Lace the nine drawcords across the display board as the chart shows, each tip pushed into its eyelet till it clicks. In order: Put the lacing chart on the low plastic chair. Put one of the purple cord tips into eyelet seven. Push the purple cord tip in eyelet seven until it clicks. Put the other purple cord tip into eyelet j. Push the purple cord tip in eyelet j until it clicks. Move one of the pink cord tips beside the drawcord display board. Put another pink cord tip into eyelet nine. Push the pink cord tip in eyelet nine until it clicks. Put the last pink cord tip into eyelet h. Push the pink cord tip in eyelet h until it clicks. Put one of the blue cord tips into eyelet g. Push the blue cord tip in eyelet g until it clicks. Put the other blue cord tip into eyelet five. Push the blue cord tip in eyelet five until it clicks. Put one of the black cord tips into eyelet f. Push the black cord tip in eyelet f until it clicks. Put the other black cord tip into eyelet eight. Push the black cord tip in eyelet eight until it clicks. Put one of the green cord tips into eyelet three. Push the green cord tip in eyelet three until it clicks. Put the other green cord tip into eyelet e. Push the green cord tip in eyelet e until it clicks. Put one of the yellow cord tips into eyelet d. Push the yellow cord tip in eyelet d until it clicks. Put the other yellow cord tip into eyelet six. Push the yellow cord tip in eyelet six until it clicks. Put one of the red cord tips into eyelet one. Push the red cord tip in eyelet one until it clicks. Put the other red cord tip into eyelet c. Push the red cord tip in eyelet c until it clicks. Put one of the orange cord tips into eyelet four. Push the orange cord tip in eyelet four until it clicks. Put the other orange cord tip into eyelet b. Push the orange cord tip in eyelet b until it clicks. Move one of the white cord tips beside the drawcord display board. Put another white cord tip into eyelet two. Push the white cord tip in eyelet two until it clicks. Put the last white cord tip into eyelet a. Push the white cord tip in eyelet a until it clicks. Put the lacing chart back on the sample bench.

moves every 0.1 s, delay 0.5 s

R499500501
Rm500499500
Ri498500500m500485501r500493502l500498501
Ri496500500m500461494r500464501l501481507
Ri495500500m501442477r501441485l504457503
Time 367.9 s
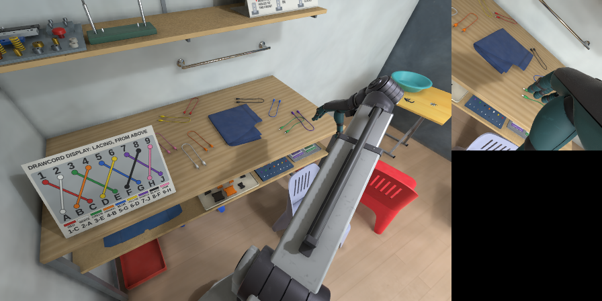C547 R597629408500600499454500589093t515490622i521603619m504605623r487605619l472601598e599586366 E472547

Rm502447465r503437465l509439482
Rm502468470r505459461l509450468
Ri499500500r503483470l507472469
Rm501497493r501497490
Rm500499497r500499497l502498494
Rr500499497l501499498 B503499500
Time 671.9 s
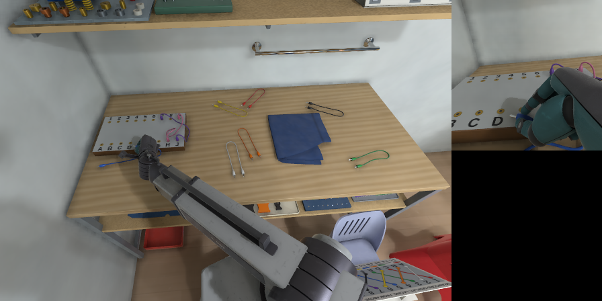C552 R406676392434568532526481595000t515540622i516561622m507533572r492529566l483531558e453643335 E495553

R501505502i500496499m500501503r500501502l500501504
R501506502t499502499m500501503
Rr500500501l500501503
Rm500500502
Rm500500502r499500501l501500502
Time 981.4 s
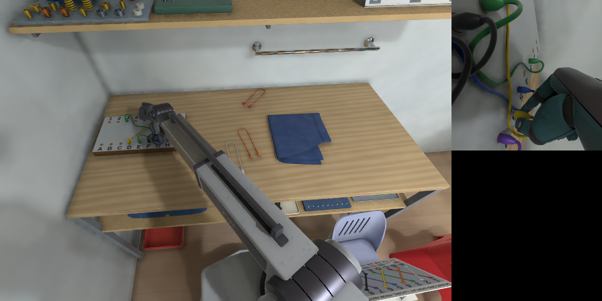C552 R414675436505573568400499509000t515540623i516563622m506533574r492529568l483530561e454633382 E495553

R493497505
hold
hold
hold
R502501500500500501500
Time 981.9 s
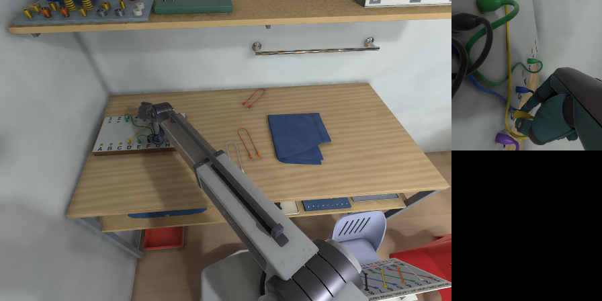C552 R412674437505573568400499509000t515540623i516563622m506533574r492529568l483530561e452632383 E495553

R502502499500500502500
R501502500
R501502500
R501502501
R501502501
R501503501
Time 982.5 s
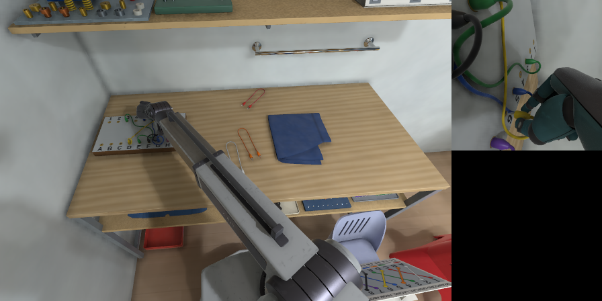C552 R412675438504573568400497509000t515540623i516563622m506533574r492529568l483530561e452632384 E495553

R501503500
hold
hold
Rt501509497i500495499m500501503r499500500
Rt502511496i501493499m500500502r499500499
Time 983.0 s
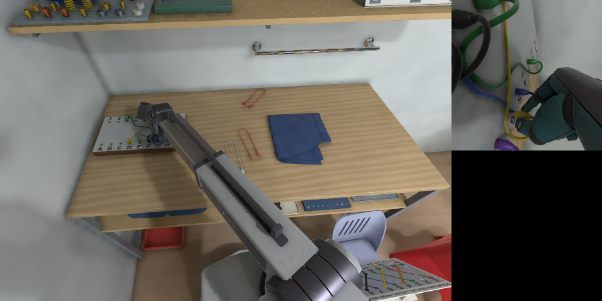C552 R412676438504573568400497509000t515540623i516563622m506533574r492529568l483530561e452634384 E495553

Rt502512495i501492498m501500500r500500497l501501499
Rt502510496i501494499r500500497l501501500
R501501501t502512495i501491498m500500499r500500497l501500499
R501502502i501490498m500500498r500500497l501500499
R501503502t502512495i501488497r500500496l501500498
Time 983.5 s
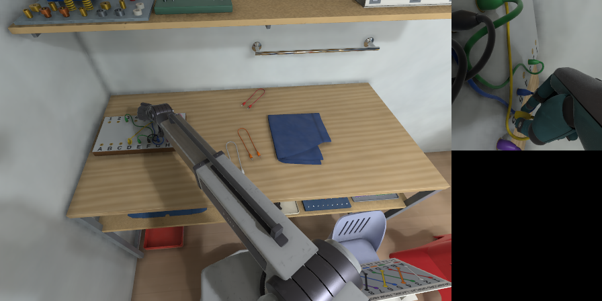C552 R412676437504573568400497509000t515540623i516563622m506533574r492529569l483530561e452634383 E495553

R501503501t503514494i502486496m500499498
R501503501t504516493i503483496m500499498
R501503501t504518492i503481495
R501503501t504520491i503479494
R501502501t504522489i503477493
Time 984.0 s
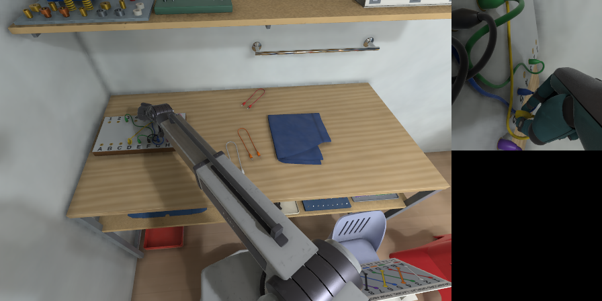C552 R412677438504573568400497509000t514542622i515564622m507533572r492529566l483531559e452635384 E495553

R501502501
Rm500500498
R501502501i504478494
hold
hold
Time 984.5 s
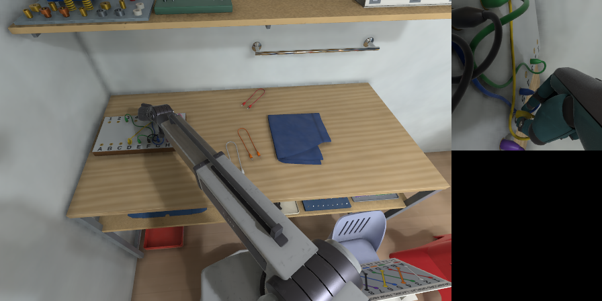C552 R412678438504573569400497509000t514542622i515563622m507533571r492529565l483531557e452635384 E495553

R501502501500500500500
Rt505522489i502477493
R502501501t506526486i503473490
R502500501t506524488i503475492l500500499
R501499501t502512495i502489497m500500499r500500499l501500500
Rt499500500i500501500m500500501r500500501l500500501
Rm500500501r500500501l500500501
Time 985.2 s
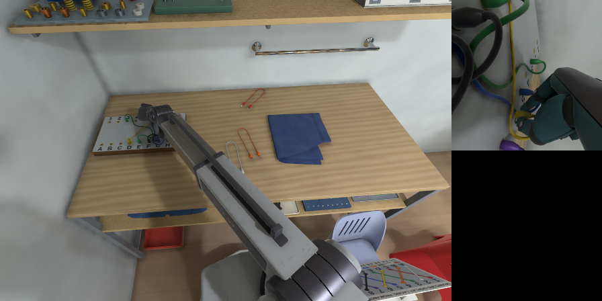C552 R411678438504572569400497509000t514542622i517563623m507533571r492529565l483531557e452635384 E495553

Rt499499500m500500501
Rt500499499i500500501m500500499
Rt500498499i500501500r500500499
Rt500496499i500504500
hold
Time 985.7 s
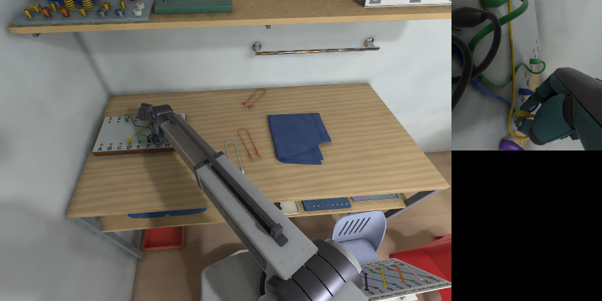C552 R412677438504573569400497509000t514541622i517565623m507533571r493529565l483531557e453635384 E495553

Rt500495500i499501500m500500505r500500503l500500504
Rt501494501i499499500m500501506r499501506l500501505
R501498501i499497500m500502511l500501508
R500496501501500499500m500502507l500501504
R499495501501500498500i500497500m500502508r500501503l501500506
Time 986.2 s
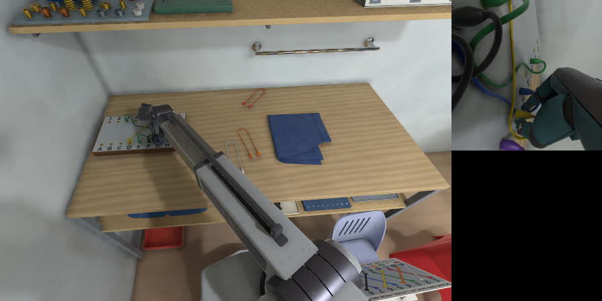C552 R412677438504573569400497509000t514538621i517567623m507533571r493529565l482531558e453635384 E495553

R499495501501500498500m500502506r500501503l500500505
R500496501
Rr499501503l500501503
Rl500501502
Rt500503500i500498500r499500503l500501503
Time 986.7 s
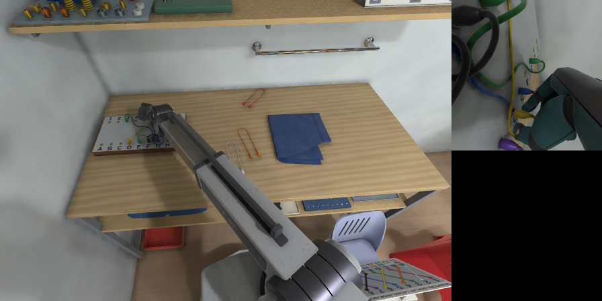C552 R411676438505572569400498509004t515531622i516566623m507535581r492530571l482531564e452634384 E495553

Rt500506500i500495499m500500501r500500502
hold
Rt500505500i500496499
Rt500505500
Rt500505500i499503501
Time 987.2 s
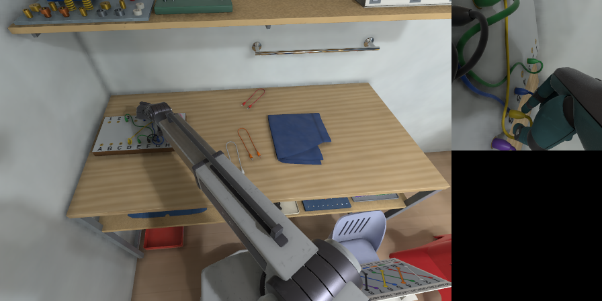C552 R411675438506571570400499509003t515532622i516564623m507536586r491532577l481532570e451633383 E495553

Rt500501499i499507501
Rt501508496i500499500m500499498r500499498l501500498
Rt502514494i502490498m500498496r500499496l502499496
Rt502516493i502485496m500498496
Rt501511496i501492498m500498496r500499496l502500496
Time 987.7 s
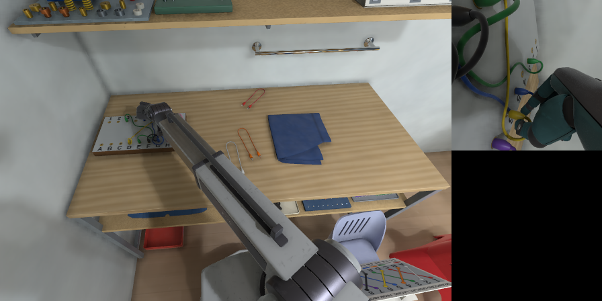C552 R411675438506571570400499509000t515539623i516561622m507537587r491532578l481532571e451633383 E495553

Rt501512496i501490497m500498496r500499496l502500496
Rm500498496r500499496
R501500500m500498496r500499496l501499496
R502500500m500498496r500499496l501499496
hold
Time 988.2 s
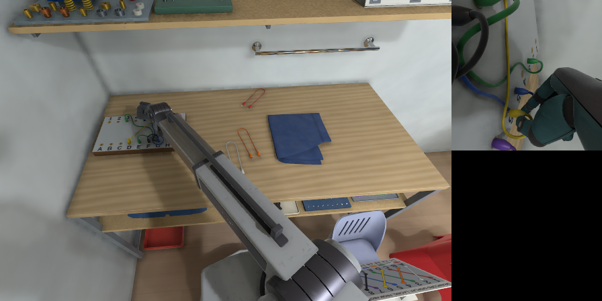C552 R411675438506571570400499509000t516542621i516560622m506536585r492531575l483531567e451633384 E495553

R501501501m500498496r500499496l500500497
R501502501m500498496r500499496
Rt501514495i502489497r500499496
R501503500t502516493i503486496m501499496r500500496l500501498
R501504501t502519492i503483495m501499496
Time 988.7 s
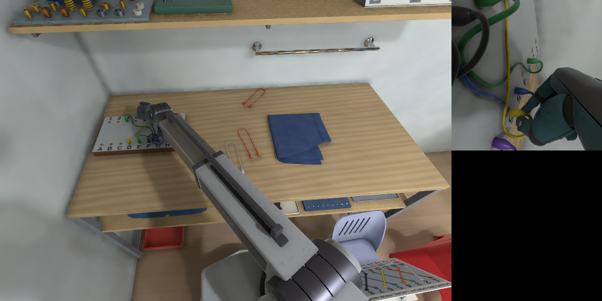C552 R411675438506571570400499509000t516543621i516560622m506536583r492529570l484530560e452633383 E495553

R501505501t503521490i503479493m501499496
R502506501t503523488i503477491m500499496r500501498
R502506501t504524487i504475491m500499496
R502507501m500499496
R502510500i500476490m501499496r500500498
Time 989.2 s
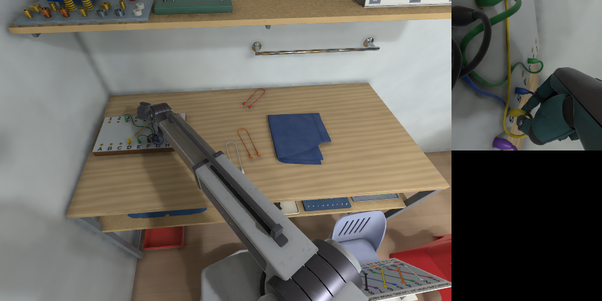C552 R411675438506571570400499509000t515544621i517561622m506536581r492528565l483531557e451634384 E495553

R503510500t506523488i501476490m501499496
R503510501
R503509500
hold
hold
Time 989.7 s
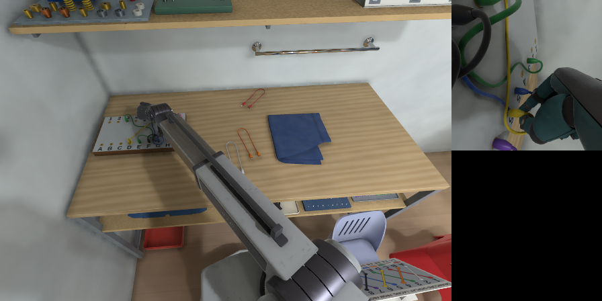C553 R410680435505571570400498509000t512547619i518558622m506537579r492529564l483531556e451639380 E495553

hold
R503501500m500499499
R503496500t507516492i504480492m500498500r500500501l500500502
R502496499t505501499i501492498m500498503r499501507l500500505
Rt503486502i499504501m500498506r499500509l500500509
Rt503483502i499507501m501498504r499502511l500500508
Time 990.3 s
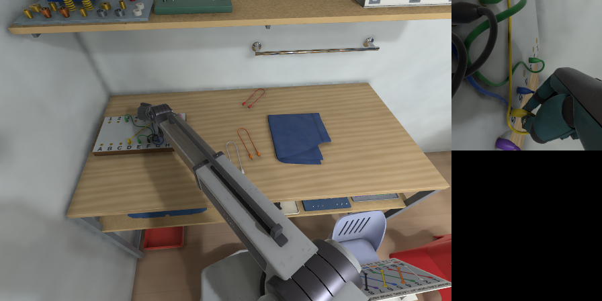C553 R411681435505571570400498509000t511549619i516558621m506539578r492529564l483531556e451639380 E495553

Rt502484502i499507501
Rt500491501i499505501m500499503r500502505
Rt500497501l500501506
Ri500501500
Rt500501500i500499500m500500501
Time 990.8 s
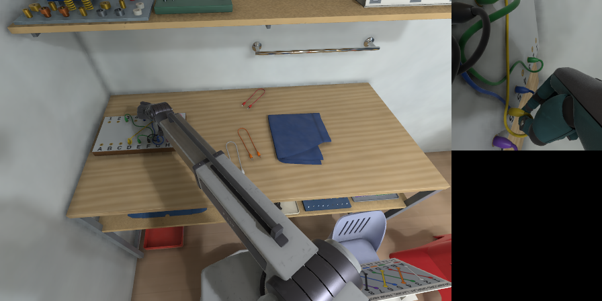C552 R412675438506572570400499509000t515539621i516560622m506537583r491529573l482531564e452633383 E495553

R499500502
R497501502t500503500i500502500
R497501502t500505500i500499500
Rt500505500i501496499
Rt500505500
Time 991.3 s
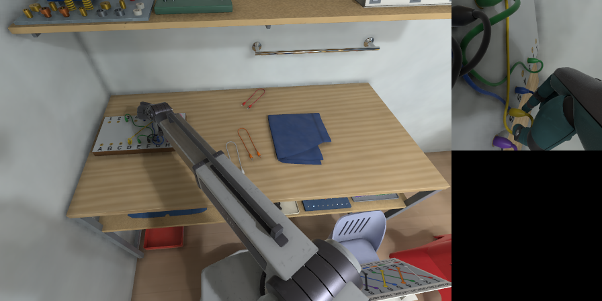C552 R412675438506571570400499509005t515530622i515565622m506536586r491531578l482532570e452633383 E495553

R501500500t500504500
Rt500504500i499503501
Rt500504500i499505501
Rt500505500i499503501
Rt500499500i500499500
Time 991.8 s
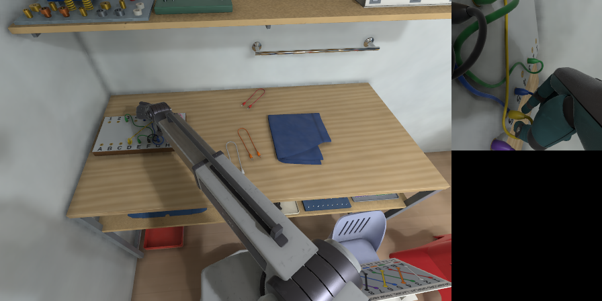C552 R411675439506571570400499509000t515536622i516561622m506536586r491531578l482532570e451633384 E495553

Ri500496499
Rt500499499i500495499
Ri500497499
Ri499502501
hold
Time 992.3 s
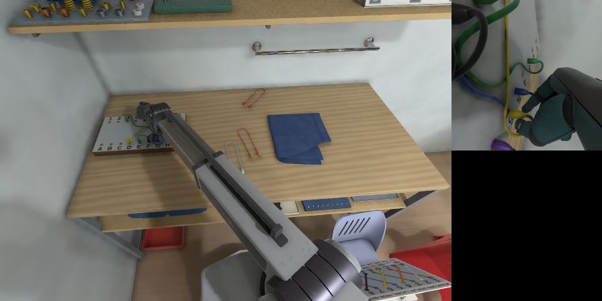C552 R411676438506571570400499509000t515539623i515565623m506537587r491531578l482532570e451633384 E495553

Ri499503501
Ri500499500
Ri501496499
Ri501495499
hold
Ri499504501
Ri499504501
hold
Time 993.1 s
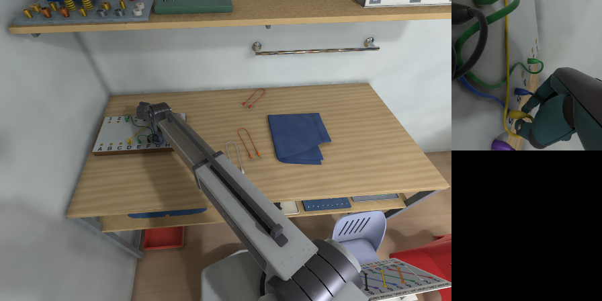C552 R411676438506571570400499509000t515538622i516562622m506536587r491531578l482532570e451633384 E495553

Ri500498500
Ri500496499
Ri501495499
hold
Ri499503501
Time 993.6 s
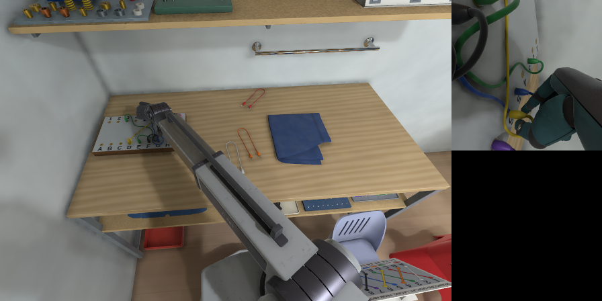C552 R411676438506571570400499509000t515537622i516563622m506536587r491531578l482532570e451633384 E495553

Ri499507501
Rt501507497i500501500m500499499r500499498l500500499
Rt502517494i502488497m500498496r500499496l501500497
Rt503524489i504477493l502499496
Rt503525488i504477492m500498496r500499496l502499496
Rt503522490i503482494m500498496r500499496l502499496
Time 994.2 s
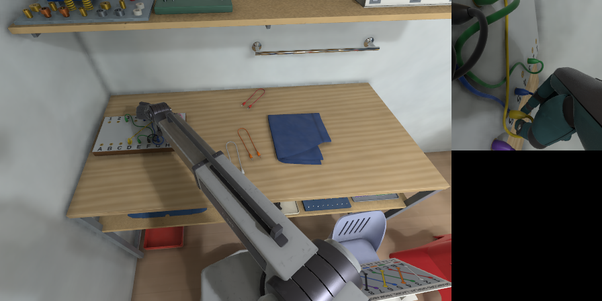C552 R411676438506571570400499509000t515537622i516562622m506536587r491531578l482532570e451633384 E495553

R501501500t504525488i503482492m501498496r500499496l501499496
R502501499t504526489i503482492m501498496r500499496l501499496
Rt504528487i502481490m501498496r500499496l501500497
R502501499i503480490m501498496r500499496l501500497
R502502499t506529486i503480490m501498496r500499496
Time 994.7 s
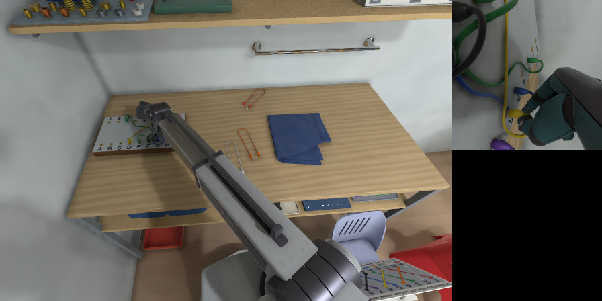C552 R411675439506571570400499509000t515546619i518551619m506537584r492530574l483531565e451633384 E495553

Rm501498496r500499496l500500498
R502503499m501498495r500499496
R502504500i504479489r500500496l500501499
R503504500m500497494l500501499
R503505499t509528485
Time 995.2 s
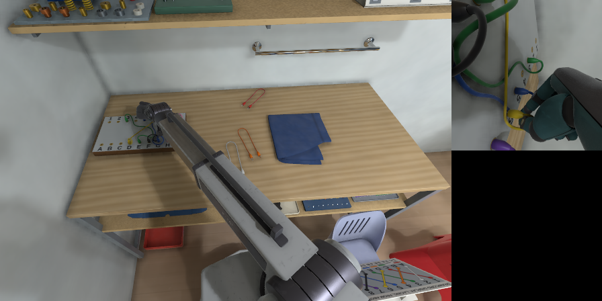C552 R411676439506571570400499509000t511546622i518550619m506540583r492528569l484530559e451633384 E495553

R502505499r500500497
R502506499
R503507499r500501498
R503508499
R503509499
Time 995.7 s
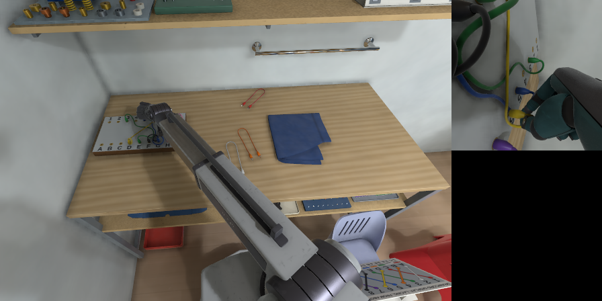C552 R411676439506571570400499509000t509547622i518551620m506542582r492528565l483531557e451634384 E495553

hold
R503509499
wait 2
R504502498i504478489m501498498
R504496498t508517491i503485494m501497499r499500502l500500502
R503494499t507498498i500501500m501497501r499501506l500500506
R502496499t506485500i498511502m500496502r499500509l499501512
Rt506485501i498514503m500495504r499502510l500501508
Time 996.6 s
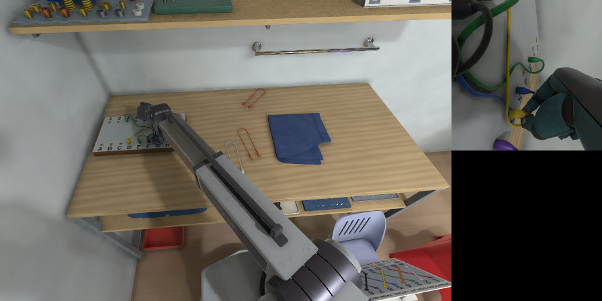C553 R410681436505571570400498509000t509548621i517552620m506542582r492529564l483531557e450639381 E495553

Ri498514503m500498504
Ri499507501m500498503r500501503l500501502
Rt500498500i500501500m500499501r500501502l500501502
Ri500498500l500501504
R499502500
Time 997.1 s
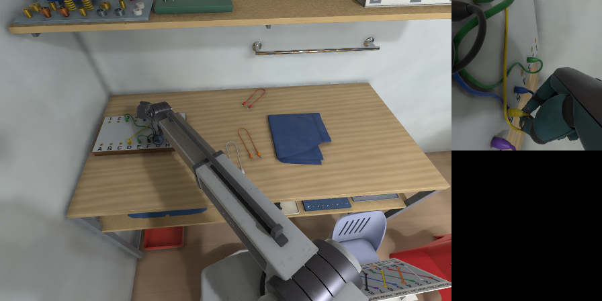C552 R412675438506571570400499509000t514540621i517557621m506539583r491529572l482531564e452633384 E495553

R498503500t500503500i500502500l500500503
R498502500t500505500i500499500
Ri501496499
Rt500504500
R501500501t499504500
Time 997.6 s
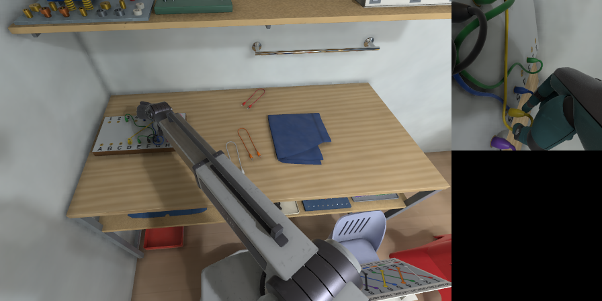C552 R411675438506571570400499509004t515531622i515565623m506536587r491531578l482532569e451633384 E495553

Rt499504500i499503501
Rt500504500i499505501
Rt500499500i499503501
Ri500499500
Ri501496499
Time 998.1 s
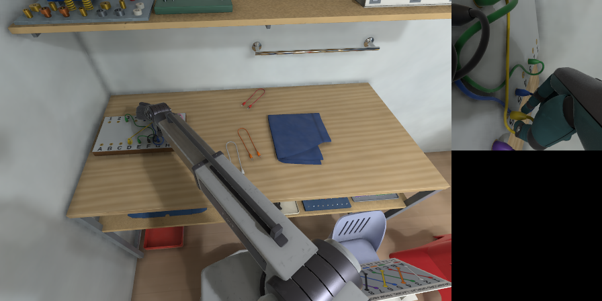C552 R410676438506571570400499509000t515536622i516561622m506536587r491532579l482532570e451634384 E495553

Ri501495499
Ri500498500
Ri499503501
hold
Ri500499500
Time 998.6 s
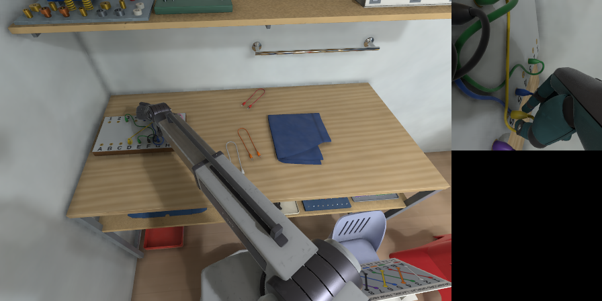C552 R410676438506571570400499509000t514537622i515564622m506536587r491532579l482532570e451634384 E495553

Ri501496499
Ri501495499
hold
Ri499503501
Rt501506498m500500499
Rt502513495i501496499m500498496r500499496l501500497
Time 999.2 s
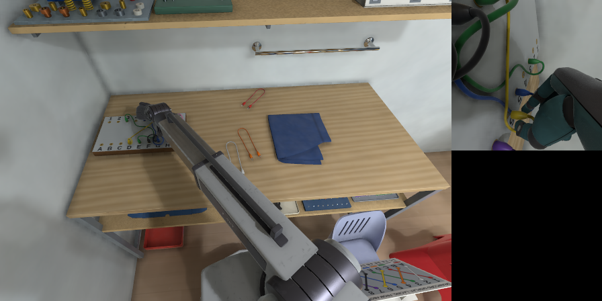C552 R410676438506571570400499509000t514536622i516562622m506536587r491532579l482532570e451634384 E495553

Rt503520492i503485496l502499496
Rt503520491i503483495m500498496r500499496
Rt502511496i501493498m501498496r500499496l502500496
Rt502514495i501492497m501498496r500499496l501499496
R501500500t502516494i501489497m501498496r500499496
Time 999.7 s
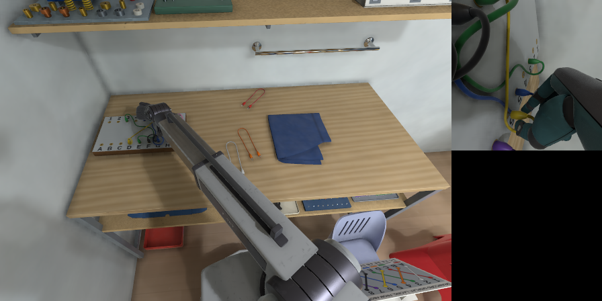C552 R411676438506571570400499509000t515539621i516562622m506536586r491532578l482532570e451634384 E495553

R502500500t503519492i502485495m500498496r500499496l501499496
Rt503521490i502483494m500498496r500499496l501500496
Rt504526488i504481492m500498496r500499496
Rt504526488i503482492m500498496r500499496l500500498
Rt504526488m501498496r500500496l500500498
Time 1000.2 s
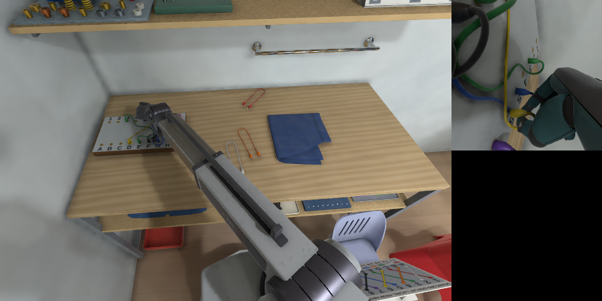C552 R411676439506571570400499509000t515542621i517557621m507536584r491530573l483531563e451634384 E495553

Rt505528487i504481491m501499496r500500496
Ri503480490r500500496l500501499
Rt506528486m500499496r500500496
Rt507529485i504479489m500498495
Rt507528485i503480490
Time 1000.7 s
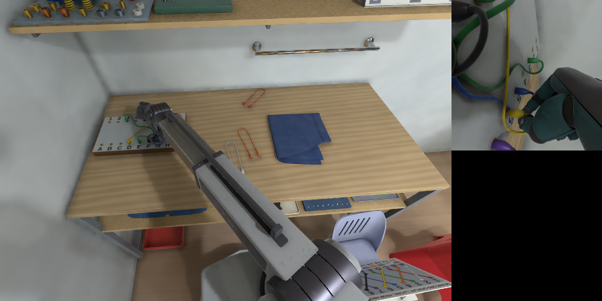C552 R411676439506571570400499509000t513546621i518550619m506538583r492529568l483530558e451634384 E495553

Rt507517491i502488495m501497498r500500502l500500502
R502500499t506498498i499503501m501496503r500499506l500500506
Rt505486500i497513503m501497502r500502508l500501512
Rt505487500i498514503m500497501r500502507l500500508
Ri498512502r500501505
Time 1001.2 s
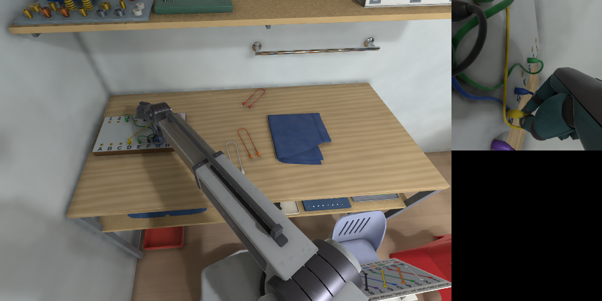C552 R411676439506571570400499509000t510546622i518550619m506541582r492529564l483531556e451633384 E495553

Rt501494501i500505501m500499503r499501503l500501502
Rt500498500i500501500m500499503r499501503l500501502
Rl500501502
R501499500r500501502l500501502
R502498498l500501502
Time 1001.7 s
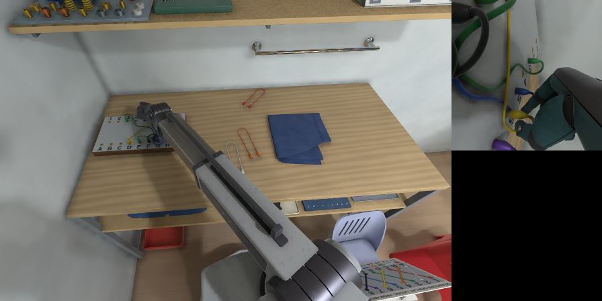C552 R411676438506571570400499509002t515533622i516563622m506537584r492530574l482531566e451633384 E495553

R503497496t500502500i500502500l500500503
R502498497t500504500i500499500
Ri499500500
Rt500504500
Rt500503500i500499500
Rt500503501i500498500
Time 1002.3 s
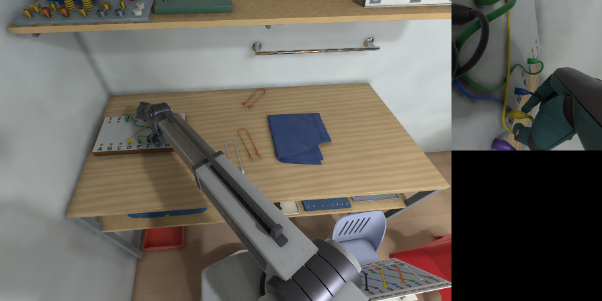C552 R411675438506571570400499509004t515531622i516564622m506536587r491531578l482533569e452633383 E495553

Rt500503501
Rt500503500i501496499
Rt500505499i501495499
Rt500505499i501497499
Rt500501499i499506501
